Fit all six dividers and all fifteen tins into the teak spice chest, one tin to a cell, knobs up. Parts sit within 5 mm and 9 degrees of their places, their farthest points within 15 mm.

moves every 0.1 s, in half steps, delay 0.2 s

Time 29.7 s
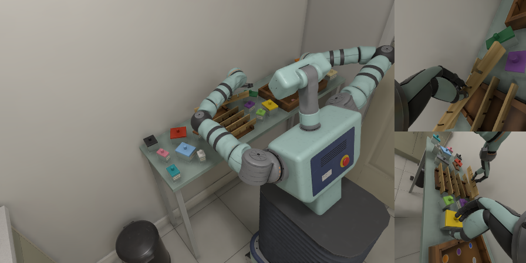C543 R586712533500600500401500515026t513520604i520558605m505558605e679659510 L517713536484599497520501402001t513467604i520453605m505454605e483679455

L524494467500536502500
R498496498 L526496467500536500500
R488494498498494500500 L526496469500538500500
R476490499496486499500 L526496469500538502500
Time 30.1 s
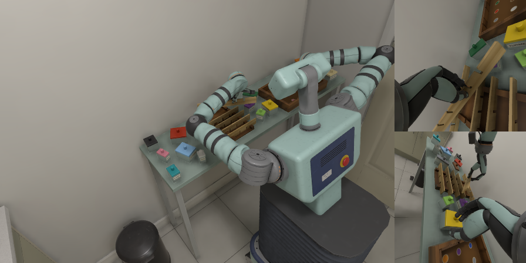C543 R586712533500600500401500515026t513520604i520558605m505558605e679659511 L523712530482598502492501400001t513467604i520453605m505454605e478681452

R462486499496478499500 L524494469500536502500
R452482500496470501500 L524494469500536500500
R445480501494466501500 L524496469500538500500
R442478499494466499500 L524494467500538502500
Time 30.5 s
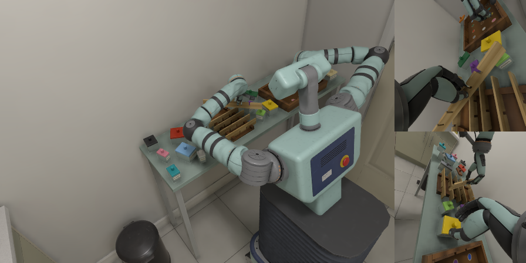C543 R578710534500600497400500498026t513520604i520558605m505558605e672664519 L529712523483598508463501407001t513467604i520453605m505454605e475684449

R442478499494466499500 L526494467500536502500
R442480499494464499500 L526494467500536500500
R442480499494464499500 L524496469500536500500
R440480498494466499500 L522496471502534500500
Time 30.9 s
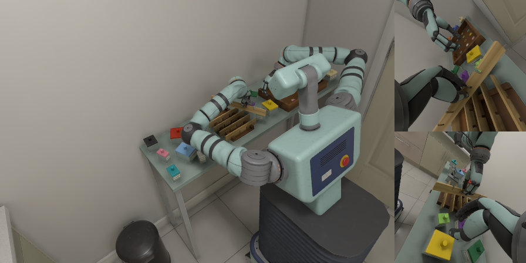C543 R565706534503600491404500471026t513520604i520558605m505558605e656671531 L535711517484598513438500421001t513467604i520453605m505454605e474687447

R433486489496470498500 L519498474502530500500
R426492478496474498500 L517500476500526500500
R427498471498482500500e413508515 L512506483500518500500
R434506463500490500500e431502507 L507510491500510500500
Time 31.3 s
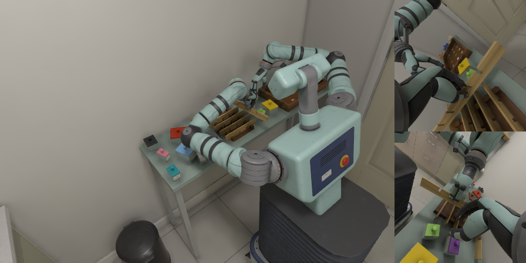C543 R550703532507599488414500449026t513520604i520558605m505558605e636675538 L539711512487598517421501438001t513467604i520453605m505454605e473689446

R443508460500496500500e439508504
R450508463e449510502
R459508471
R471504476
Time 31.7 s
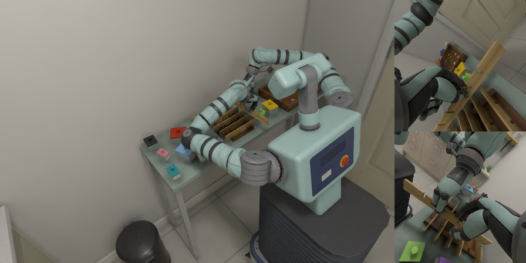C543 R537706524509599488417500445026t513520604i520558605m505558605e623675539 L540713511488598518419501442001t513467604i520453605m505454605e473691445

R486502486
R497498494
hold
hold
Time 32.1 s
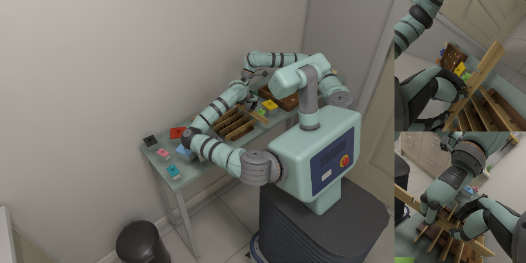C543 R533707521508599488417500445026t513520604i520558605m505558605e619676539 L540713511488598518419501442001t513467604i520453605m505454605e473691445

R500506498502496500500t500502500i500497500m500498500
R500516498502494500500t500505500i500495500m500495500
R501518496502494500500i500495500
R501518496502494500500t500504500i500495500m500495500
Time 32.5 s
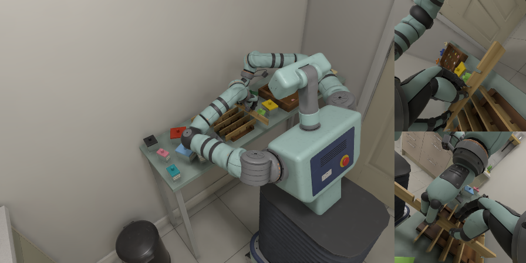C543 R533709521508599489418500443022t513521604i520556605m505556605e619677539 L540713511488598518419501442001t513467604i520453605m505454605e473691445

R500516498502494500500t500504500i500495500m500495500
R500514498500494500500i500495500m500495500 L501498496
R501508496t500504500i500495500m500495500
Rt500504500i500494500m500495500
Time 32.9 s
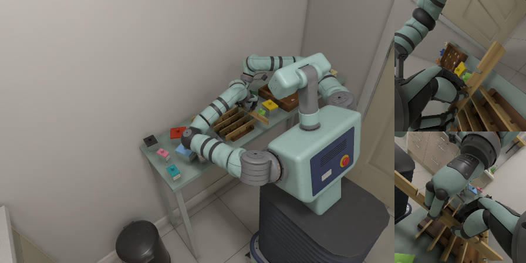C543 R533713521509599490421501439011t513526604i520550605m505550605e618680539 L540713511488598518419501442001t513467604i520453605m505454605e473691445

Rt500504500i500494500m500495500
Rt500504500i500494500m500495500
Rt500501500i500498499m500498500
Rt500504498i499497498m500499498 L500496498
